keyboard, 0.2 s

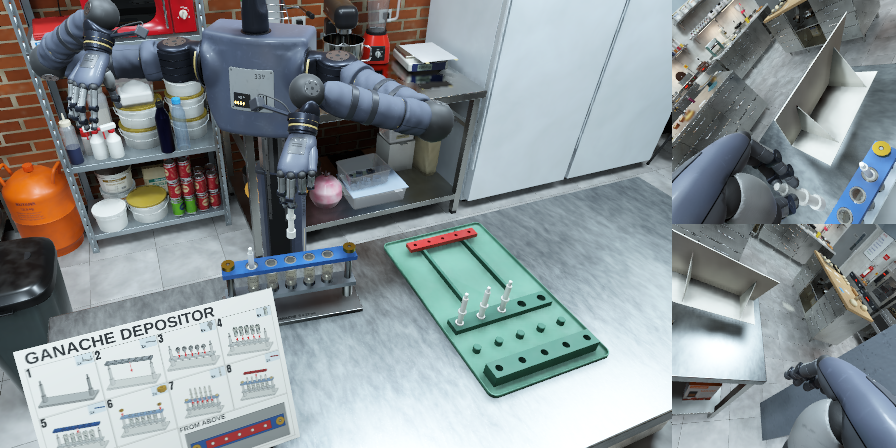R -527 512 1083, 0 100 0, -18 0 -98, 96, tips 15 -12 123, 21 106 124, 4 106 125, -13 107 122, -28 104 102. L -80 589 856, 0 100 -4, 15 4 99, 3, tips 15 -38 124, 25 -55 125, 6 -56 125, -10 -42 56, -22 -41 51. Base. Camera 914, 1 60 80, 100 -2 0

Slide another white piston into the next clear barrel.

L> a34 f19 e5 x3 index -1 1 0 ring 0 -1 -1
